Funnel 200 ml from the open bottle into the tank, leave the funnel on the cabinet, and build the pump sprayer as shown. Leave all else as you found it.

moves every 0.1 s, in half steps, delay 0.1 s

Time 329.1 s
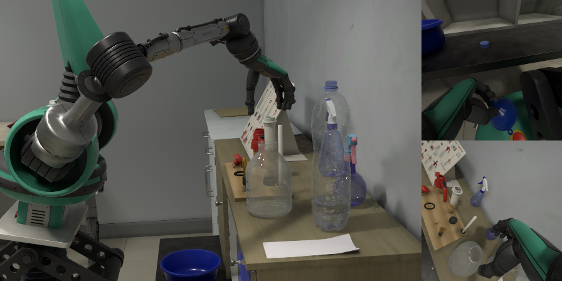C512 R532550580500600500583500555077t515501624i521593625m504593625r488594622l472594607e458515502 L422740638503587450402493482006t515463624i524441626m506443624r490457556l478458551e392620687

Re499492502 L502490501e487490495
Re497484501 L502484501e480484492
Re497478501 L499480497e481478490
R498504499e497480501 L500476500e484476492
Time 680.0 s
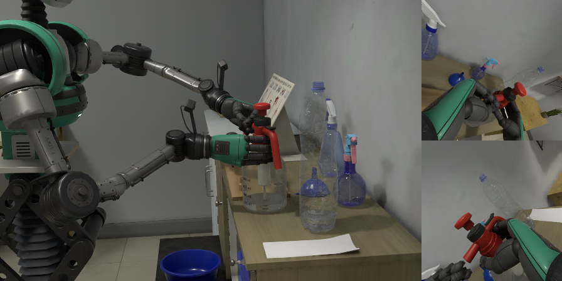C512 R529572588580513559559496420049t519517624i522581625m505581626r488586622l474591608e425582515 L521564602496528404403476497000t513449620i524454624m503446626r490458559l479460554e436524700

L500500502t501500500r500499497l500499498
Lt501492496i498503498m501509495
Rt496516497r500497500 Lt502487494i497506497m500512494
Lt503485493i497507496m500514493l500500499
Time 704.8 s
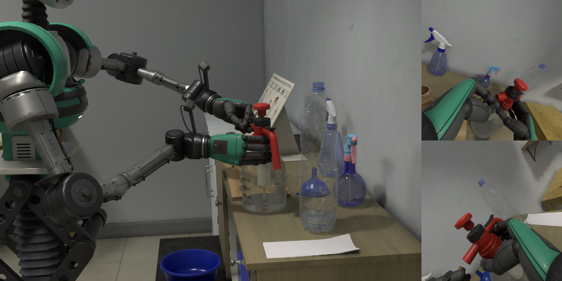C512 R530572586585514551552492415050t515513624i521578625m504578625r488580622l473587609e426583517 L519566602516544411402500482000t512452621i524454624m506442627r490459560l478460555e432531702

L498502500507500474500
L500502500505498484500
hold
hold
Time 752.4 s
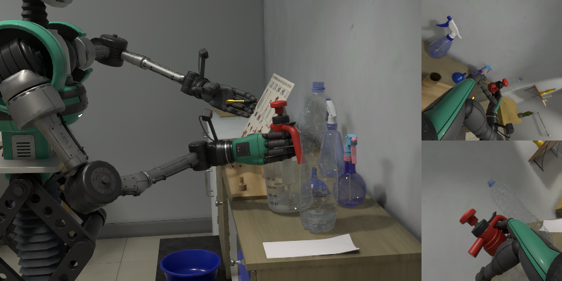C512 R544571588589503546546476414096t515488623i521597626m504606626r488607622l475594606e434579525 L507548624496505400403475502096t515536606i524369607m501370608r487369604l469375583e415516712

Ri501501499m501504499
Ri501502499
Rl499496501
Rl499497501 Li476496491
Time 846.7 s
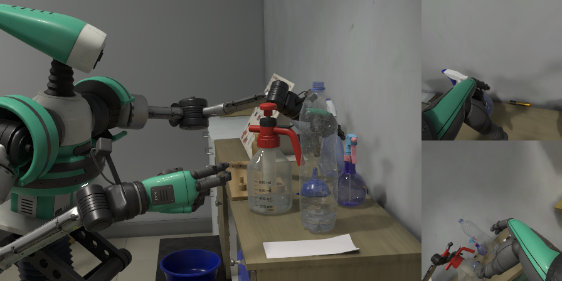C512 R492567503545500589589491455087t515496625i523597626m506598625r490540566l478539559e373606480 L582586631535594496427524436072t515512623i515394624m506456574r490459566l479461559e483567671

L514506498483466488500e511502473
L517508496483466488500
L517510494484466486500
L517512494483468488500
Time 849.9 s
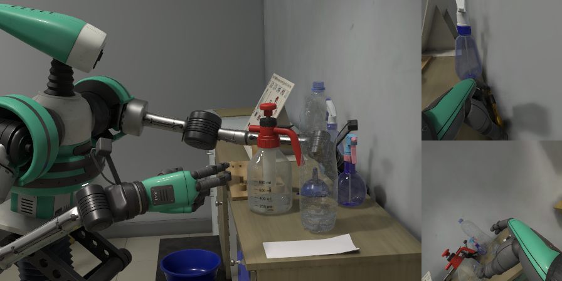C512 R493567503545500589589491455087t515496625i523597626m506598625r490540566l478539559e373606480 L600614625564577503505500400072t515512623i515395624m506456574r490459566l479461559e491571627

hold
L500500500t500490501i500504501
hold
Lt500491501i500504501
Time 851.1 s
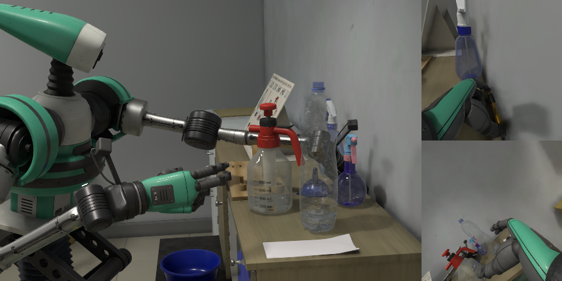C512 R492567503545500589589491455087t515496625i523597626m506598625r490540566l478539559e373606480 L600614625564577503505500400060t515503624i515400625m506456570r490459562l479461556e491571627

Lm500500497r500500497
Lm500500497r500500497l500500498
hold
Lm500500497r500499497l500499498
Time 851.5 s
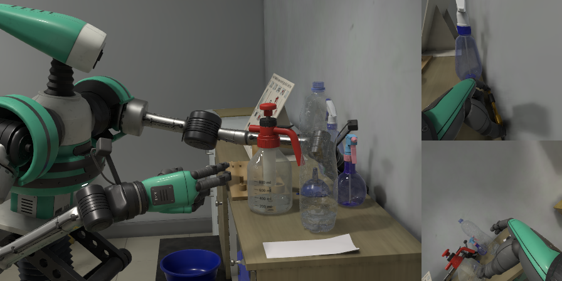C512 R492567503545500589589491455087t515496625i523597626m506598625r490540566l478539559e373606480 L600614625564577503505500400060t515503624i515401625m506456567r490460560l480461554e491571627

hold
hold
L498496500m500499498r499499499l500499499
L494492499
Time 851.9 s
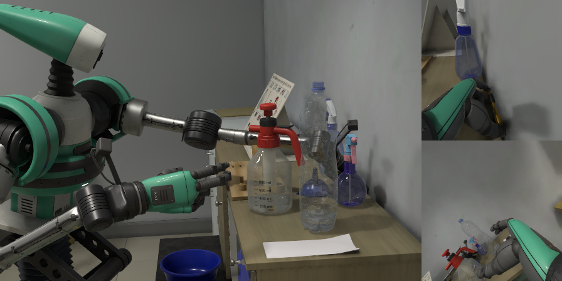C512 R492567503545500589589491455087t515496625i523597626m506598625r490540566l478539559e373606480 L600614625564577503505500400060t515503624i515401625m506456564r491459557l479460552e491571627

L492488501
L492488501r500498499l500499500
L490490501
L488492499
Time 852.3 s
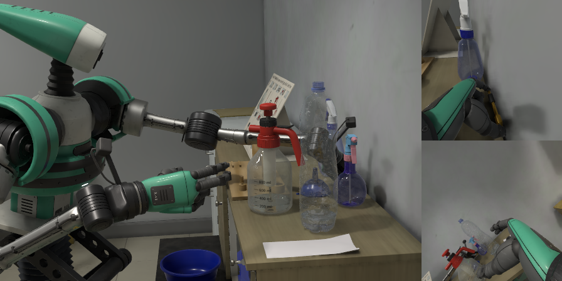C512 R492567503545500589589491455087t515496625i523597626m506598625r490540566l478539559e373606480 L599612625564576503505500400060t515503624i515401625m506455563r490458556l479459551e491573631

L488492501
L486492500e501502524
L486492500e501500524
L488490499e500502520
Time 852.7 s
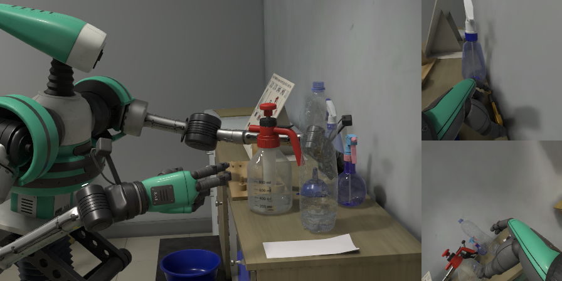C512 R493567503545500589589491455087t515496625i523597626m506598625r490540566l478539559e373606480 L596610625564576503505500400060t515503624i515401625m506455563r490457556l478458551e491574636

L492494501
L496498500
hold
hold
hold
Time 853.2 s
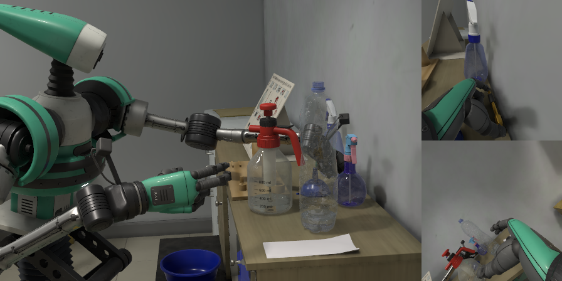C512 R493567503545500589589491455087t515496625i523597626m506598625r490540566l478539559e373606480 L595609625564576503505500400060t515503624i515401625m506455563r490457556l478458551e491575639

L502480502
L502462504
L499450508502504502500
L495452507503508504500
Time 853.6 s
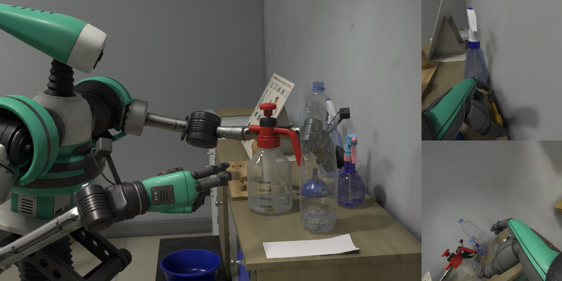C512 R493567503545500589589491455087t515496625i523597626m506598625r490540566l478539559e373606480 L595605626564577503505500400060t515503624i515401625m506455563r490457556l478458551e491573639

L491452509505516505500
L489456511507522507500
L486464512509524509500
L487468510509524509500
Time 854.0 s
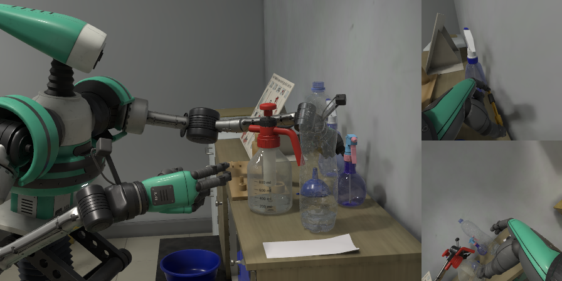C512 R493567503545500589589491455087t515496625i523597626m506598625r490540566l478539559e373606480 L593595627561580499492504400060t515503624i515401625m506455563r490457556l478458551e491572646

L487474508509524509500
L487476507509526509500
L487482505509526509500
L487488505509526509500e492490537
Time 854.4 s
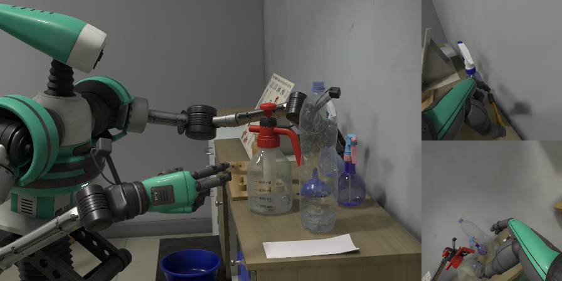C512 R493567503545500589589491455087t515496625i523597626m506598625r490540566l478539559e373606480 L590590629554584494474510404060t515503624i515401625m506455563r490457556l478458551e489571655

L487490505509526509500
L489488505509528509500
L487490505509528511500
L487490505509526511500
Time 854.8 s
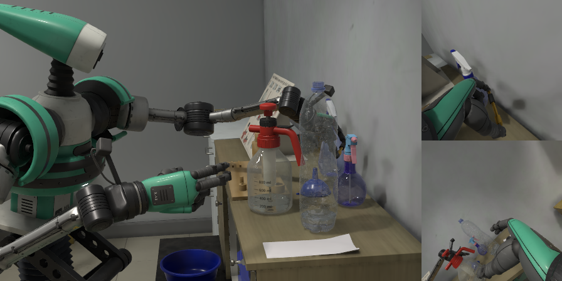C512 R492567503545500589589491455087t515496625i523597626m506598625r490540566l478539559e373606480 L587589629547588490455513412060t515503624i515401625m506455563r490457556l478458551e487569662

L487492505509526509500
L490490503509526509500
L487490505509526509500
L485488504509526509500
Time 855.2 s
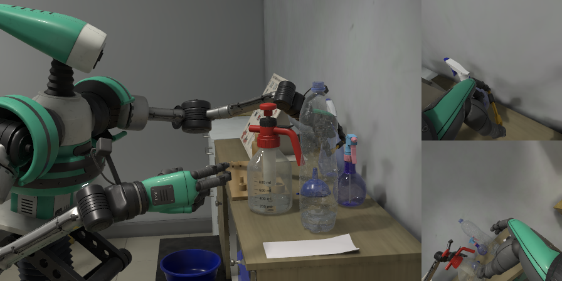C512 R492567503545500589589491455087t515496625i523597626m506598625r490540566l478539559e373606480 L585587630538592487439515422060t515503624i515401625m506455563r490457556l478458551e485568667

L483488506509528509500
L483486506509528511500
L481486508511528511500
L481484508511528511500
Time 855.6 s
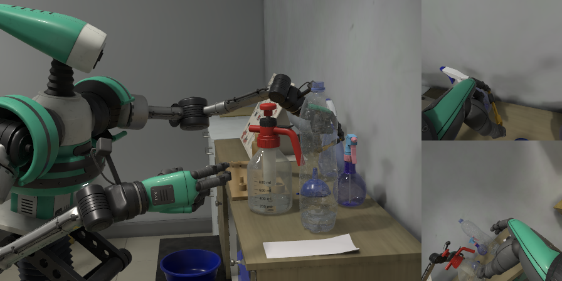C512 R492567503545500589589491455087t515496625i523597626m506598625r490540566l478539559e373606480 L581585631528595487424514437060t515503624i515401625m506455563r490457556l478458551e483567672

L479484508511530511500
L479484510509530511500
L477484507509528509500
L477484507511528509500e490486519
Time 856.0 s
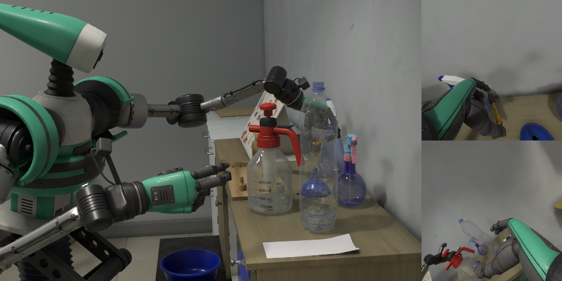C512 R492567503545500589589491455087t515496625i523597626m506598625r490540566l478539559e373606480 L576582633518598489411511456060t515503624i515401625m506455563r490457556l478458551e481565676

L477484507511528511500e490480519
L477482509509530511500e492484515
L475482507509530511500
L473484507507530511500
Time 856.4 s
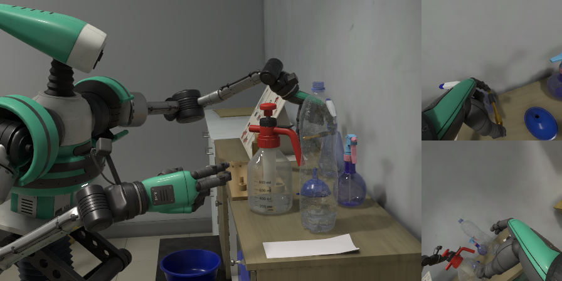C512 R492567503545500589589491455087t515496625i523597626m506598625r490540566l478539559e373606480 L571579634508599494403507476060t515503624i515401625m506455563r490457556l478458551e479562680

L469484506501528510500
R500500504t500501500i500499500m500497500 L463486508495528509500
R503498523495498493500t500507500i500493500m500492500 L459488505489528511500
R508498547488496484500t500511500i500490500m500488500 L457490505483524510500
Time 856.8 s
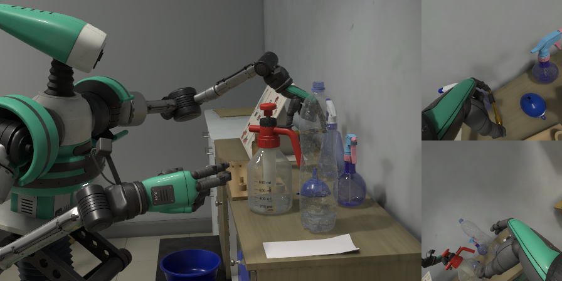C512 R493567503545500589589491455085t515496625i523597626m506597625r490540566l478539559e373606480 L564576635500600492400500496060t515503624i515401625m506455563r490457556l478458551e476560683

R514498570481496478500i500490500m500488500 L455492503477520509500
R514498584477496473500t500509500i500490500m500488500 L455494503475518509500
R515496592477496471500t500509500i500490500m500488500 L455494503473518509500
R515496594477496471500t500509500i500490500m500489500 L455494503473518509500
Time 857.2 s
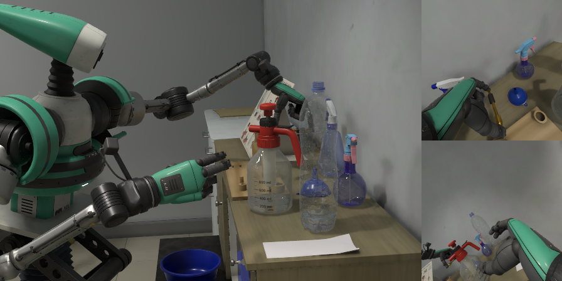C512 R495567518542505590587470461060t515508625i523584626m506582625r490540566l478539559e377610483 L554574635492597477401495512060t515503624i515401625m506455563r490457556l478458551e469560690

R515496596477496471500t500509500i500490500m500495500 L456494501473518509500
R514496598477496471500t500509500i500494500m500496500 L458496501473518509500
R514496598477498471500t500501499i500497499m500497499 L458496501473518509500
R514496600475500471500t501509498i500493498m500493498r500501498l500500499 L458496501473518511500
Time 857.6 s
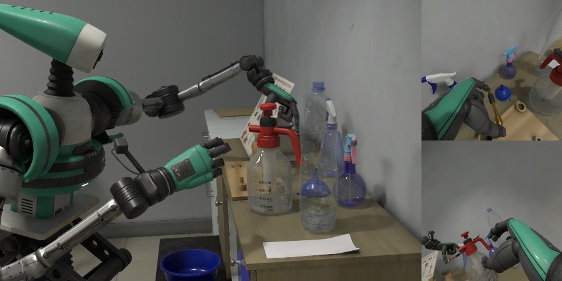C512 R498566539541511590579447470039t515519625i523573626m506573625r490540566l478539559e385615489 L545573634483591461404493526060t515503624i515401625m506455563r490457556l478458551e461560697

R514496602475500471500t500500499i500499500m500499500r500501500l501500500 L456496501473518511500
R516496603477500471500t500508499i500497500m500498500r500500499l501500499 L458496501473516509500
R518498605477498471500t500499501i500503501m500503501r500500501l500500501 L458496499473516509500
R518498605477500471500t500499501 L458496499473518509500
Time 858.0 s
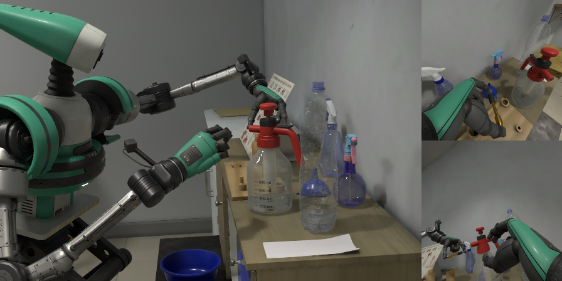C512 R500566560544516588565427481032t515523624i523570625m506570625r490540565l479539559e395619495 L535572633472581448408494539060t515503624i515401625m506455563r490457556l478458551e454557701

R518500605477500471500r500500501l500500501 L458496499473518509500
R517500607477500471500 L458496501475518509500
R519502607475500471500 L460496499475516509500
R521502607477500471500 L464498500477514507500
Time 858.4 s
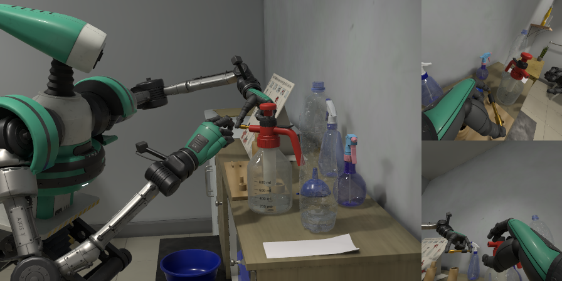C512 R504565583548520585548412494035t515521625i523572626m506572625r490540566l479539560e407620503 L526571632461568438414498551060t515503624i515401625m506455563r490457556l478458551e447553704

R524504606477498473500 L478500499485510504500
R526506606477498473500
R526508602477498471500
R527510596479498473500
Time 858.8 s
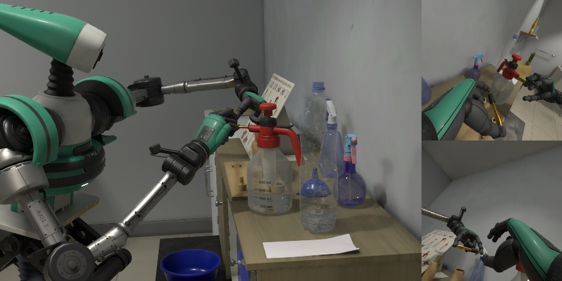C512 R508566605552523582528405509036t515521625i523572626m506572625r490540566l479539560e422617509 L522571632456561435417500556060t515503624i515401625m506455563r490457556l478458551e445551705

R523508575483500478500 L500498500
R516506554488500484500
R509504527
R503500508498500498500
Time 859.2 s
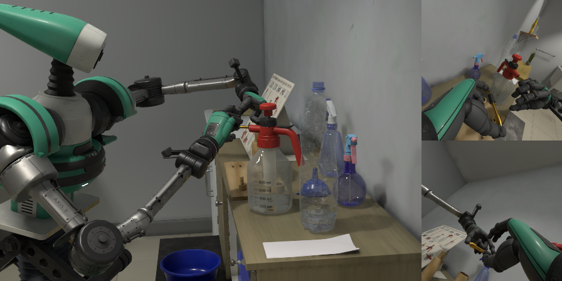C512 R512568620555524580514403520036t515521625i523572626m506572625r490540566l479539560e436608511 L522570632456561435417500556060t515503624i515401625m506455563r490457556l478458551e445552705

hold
R500500498
hold
hold
R510500513t500504500i500497500m500498500
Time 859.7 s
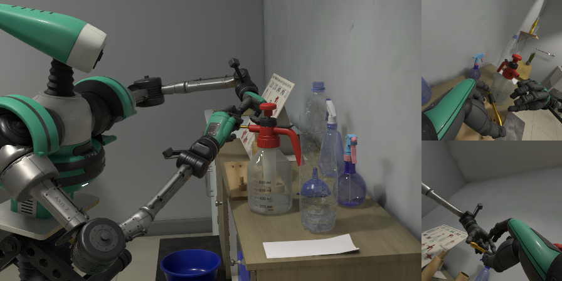C512 R512568621555524580513403520036t515521625i523572626m506572625r490540566l479539560e437607512 L522570632456561435417500556060t515503624i515401625m506455563r490457556l478458551e445552705

R519502524i500498500m500499500
R520504531t501511498i500494499m500496499r500500498l500500498
R519504528t500502500i500497500m500497500r499500500l500499500
R517504524t500507498i500495499m500496499r500500499l500500499
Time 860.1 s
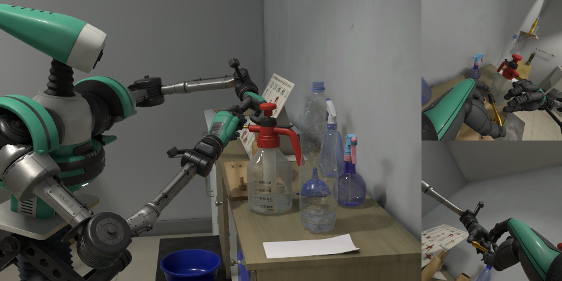C512 R515569625554524580513403520029t515526624i523569625m506570625r490540566l479539559e441604514 L522570632456561435417500556060t515503624i515401625m506455563r490457556l478458551e445552705

R514504520t499497501i500500501m500500501r500500501l500500501
R514504518i500501500m500499500
R512504518m500500501
R508504513
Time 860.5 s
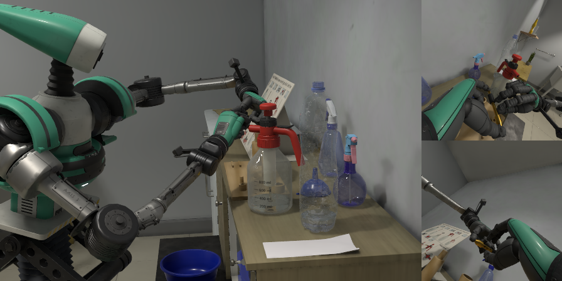C512 R518570629555524580513403520024t515528624i523567626m506568625r490540566l478539559e444601517 L522570632456561435417500556060t515503624i515401625m506455563r490457556l478458551e445552705

hold
hold
hold
R500500500
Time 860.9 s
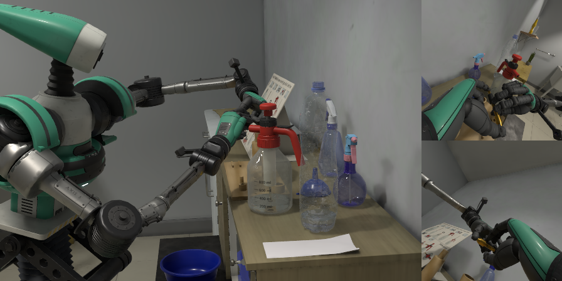C512 R519570631555524580513403520026t515526625i523568625m506567625r490540566l478539560e445600519 L522570632456561435417500556060t515503624i515401625m506455563r490457556l478458551e445552705

R500502500t500504500i500498500m500497500
R500502500t500506500i500495500m500495500
Rt500506500m500495500
R500500500t500505500i500495500m500494500
Rt500505500i500495500m500495500
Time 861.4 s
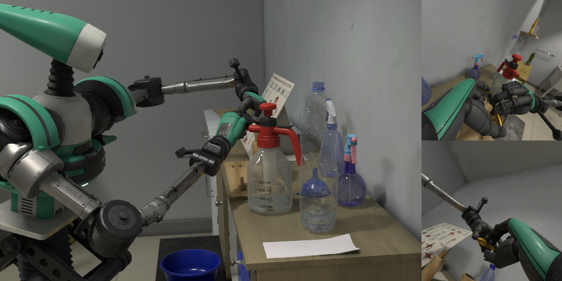C512 R519571631555524580513403520017t515531625i523564625m506563626r490540566l478539560e445600519 L522570632456561435417500556060t515503624i515401625m506455563r490457556l478458551e445552705

Rt500505500i500495500m500494500
Rt500505500i500495500m500494500
Rt500505500i500495500m500494500
Rt500502500i500495500m500500499
